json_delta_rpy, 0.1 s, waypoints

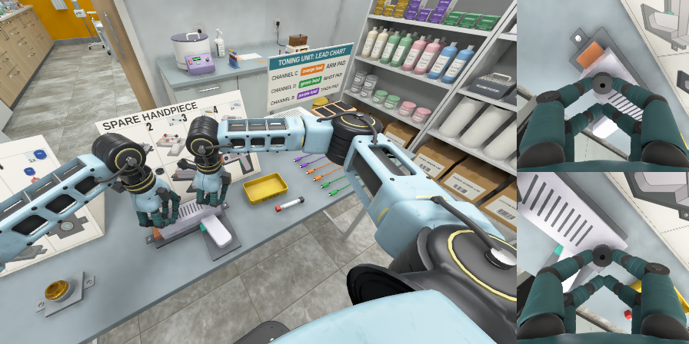R 480 -96 77, 4 4 -100, 68 -73 0, 18, tips 18 -17 130, 19 17 131, -19 7 127, -19 -5 127. L 481 40 80, -5 -5 -100, 75 -66 0, 18, tips 18 17 131, 19 -18 132, -19 -6 127, -19 6 127. Base. Camera 126 -40 535, 61 -34 -72, -49 -87 0

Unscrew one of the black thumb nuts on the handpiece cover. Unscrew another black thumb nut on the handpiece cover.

{"right": {"position": {"x": 17.5, "y": -5.2, "z": 0.0}, "rotation": {"roll": 1.0, "pitch": -1.3, "yaw": 61.3}, "grip": 0.04, "thumb": {"thumb_x": -0.4, "thumb_y": 11.8, "thumb_z": -4.1}, "index": {"index_x": 0.0, "index_y": -20.8, "index_z": -9.0}, "middle": {"middle_x": 0.0, "middle_y": -8.2, "middle_z": -4.1}, "ring": {"ring_x": 0.0, "ring_y": 8.3, "ring_z": -4.3}}, "left": {"position": {"x": 17.9, "y": -3.1, "z": 0.7}, "rotation": {"roll": -0.7, "pitch": 0.9, "yaw": 61.3}, "grip": 0.04, "thumb": {"thumb_x": 0.1, "thumb_y": -14.3, "thumb_z": -5.7}, "index": {"index_x": 0.0, "index_y": 22.2, "index_z": -9.1}, "middle": {"middle_x": 0.0, "middle_y": 7.5, "middle_z": -4.2}, "ring": {"ring_x": 0.0, "ring_y": -7.3, "ring_z": -4.2}}, "base": {"forward": 0.0, "left": -0.2, "turn_left": 0.0}}
